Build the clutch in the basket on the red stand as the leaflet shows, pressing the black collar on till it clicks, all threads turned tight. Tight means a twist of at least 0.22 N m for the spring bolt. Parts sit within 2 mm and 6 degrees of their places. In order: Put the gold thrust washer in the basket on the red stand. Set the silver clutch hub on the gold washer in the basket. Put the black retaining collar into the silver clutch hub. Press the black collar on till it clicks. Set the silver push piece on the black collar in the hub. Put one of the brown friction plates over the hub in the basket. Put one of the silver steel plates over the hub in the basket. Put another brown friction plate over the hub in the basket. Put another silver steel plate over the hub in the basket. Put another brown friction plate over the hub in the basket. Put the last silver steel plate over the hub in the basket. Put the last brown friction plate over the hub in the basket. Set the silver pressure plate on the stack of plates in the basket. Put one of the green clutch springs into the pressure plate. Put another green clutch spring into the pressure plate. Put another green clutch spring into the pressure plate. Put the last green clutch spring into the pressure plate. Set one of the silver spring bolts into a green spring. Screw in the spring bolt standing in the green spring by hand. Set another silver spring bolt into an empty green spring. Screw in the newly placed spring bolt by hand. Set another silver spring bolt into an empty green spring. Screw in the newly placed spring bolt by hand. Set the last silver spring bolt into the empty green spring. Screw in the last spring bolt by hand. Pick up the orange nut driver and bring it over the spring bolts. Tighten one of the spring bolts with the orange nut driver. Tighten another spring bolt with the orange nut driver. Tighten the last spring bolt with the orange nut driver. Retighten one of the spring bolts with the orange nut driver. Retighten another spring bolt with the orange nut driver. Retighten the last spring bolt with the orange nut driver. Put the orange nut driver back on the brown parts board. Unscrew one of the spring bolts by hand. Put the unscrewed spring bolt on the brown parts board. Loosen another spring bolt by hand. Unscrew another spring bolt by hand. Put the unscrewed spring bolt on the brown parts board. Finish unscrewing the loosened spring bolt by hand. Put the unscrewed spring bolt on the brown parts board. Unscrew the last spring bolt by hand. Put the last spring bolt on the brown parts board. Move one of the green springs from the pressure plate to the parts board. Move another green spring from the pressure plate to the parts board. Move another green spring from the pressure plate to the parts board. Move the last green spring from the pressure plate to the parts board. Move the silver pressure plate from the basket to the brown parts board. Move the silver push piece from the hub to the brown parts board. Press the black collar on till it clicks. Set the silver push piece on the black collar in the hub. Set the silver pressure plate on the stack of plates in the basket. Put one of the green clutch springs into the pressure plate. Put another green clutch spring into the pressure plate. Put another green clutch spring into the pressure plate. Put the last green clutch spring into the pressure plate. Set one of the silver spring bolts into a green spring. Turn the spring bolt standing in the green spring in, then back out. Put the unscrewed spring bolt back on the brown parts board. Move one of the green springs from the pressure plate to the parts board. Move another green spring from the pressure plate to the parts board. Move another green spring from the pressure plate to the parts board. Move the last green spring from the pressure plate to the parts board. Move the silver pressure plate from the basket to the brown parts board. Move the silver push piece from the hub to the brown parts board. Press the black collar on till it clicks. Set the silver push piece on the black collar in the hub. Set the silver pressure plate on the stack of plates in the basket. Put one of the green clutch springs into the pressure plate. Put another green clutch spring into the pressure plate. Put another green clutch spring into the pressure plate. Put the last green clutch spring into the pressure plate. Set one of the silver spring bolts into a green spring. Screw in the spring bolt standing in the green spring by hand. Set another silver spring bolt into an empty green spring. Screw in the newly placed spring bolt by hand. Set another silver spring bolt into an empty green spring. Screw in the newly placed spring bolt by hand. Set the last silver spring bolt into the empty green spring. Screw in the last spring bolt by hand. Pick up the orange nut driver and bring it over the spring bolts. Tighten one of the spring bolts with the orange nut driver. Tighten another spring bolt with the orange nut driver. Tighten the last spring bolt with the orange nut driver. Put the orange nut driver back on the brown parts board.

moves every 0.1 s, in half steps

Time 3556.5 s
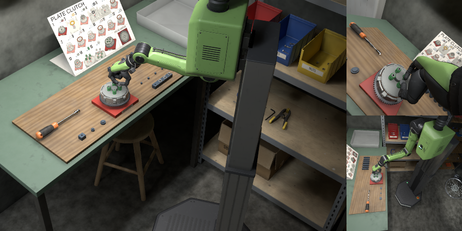C543 R457832658500600500410500544004t518533606i519560608m507545570r490541562e551790636

Rt490501500i508497500
Rt493502500i505496500
Rt499504500i501495499
Rt504508499i497492498
Rt506509498i495491497
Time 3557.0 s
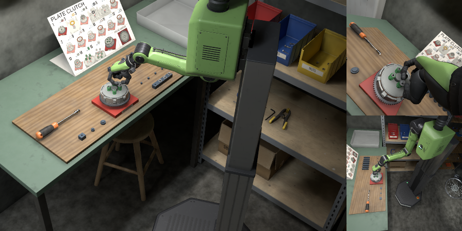C543 R457832658500600500410500544000t510537606i526554608m507545570r490541562e551790636

Rt506505498
hold
Rt507505497i497494496
hold
Rt507506496i497494495
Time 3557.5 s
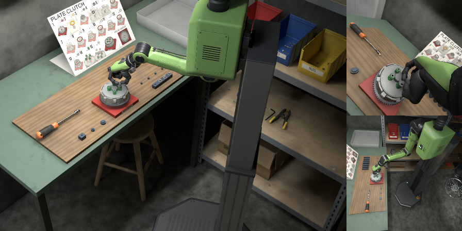C543 R457832658500600500410500544000t512537607i523554609m507545570r490541562e551790636

Rt507506496
Rt508507496i498494496
hold
hold
Rt504498500i498502500
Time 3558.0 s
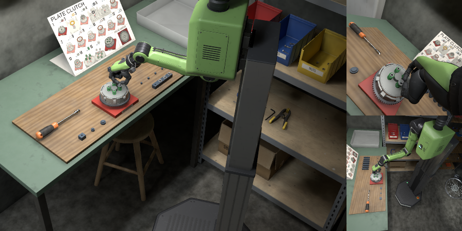C543 R457832659500600500410500544000t514537606i520554608m507545570r490541562e551790636

Rt505496500i498505500
Rt504496500i498506500
Rt500498500i502504500
Rt494499500i506501500
Rt491501500i508498500
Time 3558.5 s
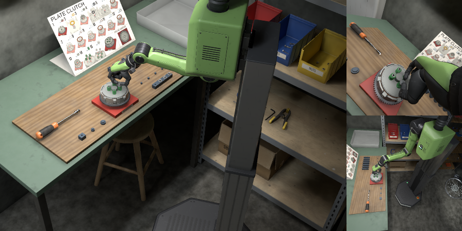C543 R457832658500600500410500544004t516533606i521560608m507545570r490541562e551790636

Rt491502500i507496500
Rt496503500i503495500
Rt502506499i498493498
Rt506509498i495491497
Rt507507498i495493497
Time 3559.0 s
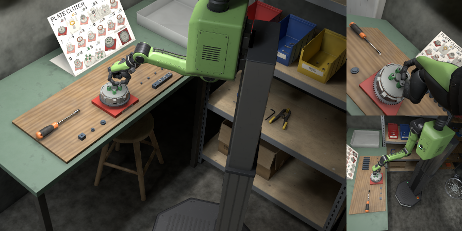C543 R456832658500600500410500544000t510538606i526553608m507545570r490541562e551790636

hold
hold
Rt506505497
Rt507506496i497493495
hold
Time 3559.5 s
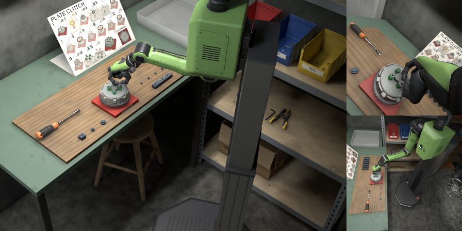C543 R457832658500600500410500544000t512537607i523554609m507545570r490541562e551790636

Rt507506496
Rt507507496i498494496
Rt507507496
Rt505498500i498501500
Rt505497500i499504500
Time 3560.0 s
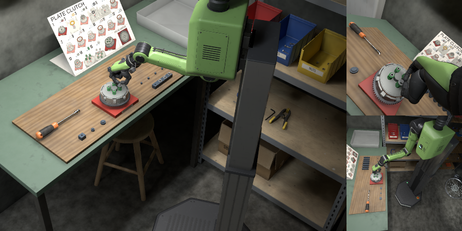C543 R457832659500600500410500544000t515537606i519554608m507545570r490541562e551790636

Rt504496500i499506500
Rt500498500i500505500
Rt495499500i504502500
Rt492500500i508499500
Rt491501500i508497500
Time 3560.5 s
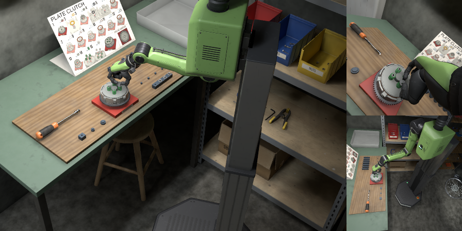C543 R457832658500600500410500544004t514533606i523559608m507545570r490541562e551790636

Rt495502500i505496500
Rt500505500i500494499
Rt505508498i496491497
Rt506509498i495491497
Rt506505498
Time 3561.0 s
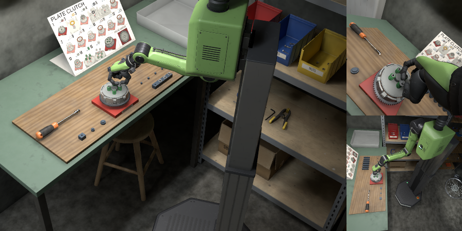C543 R456832658500600500410500544000t511537606i526553608m507545570r490541562e551790636

R500502500
Ri495494496
Rt506506497
Rt507507496
Ri498494496
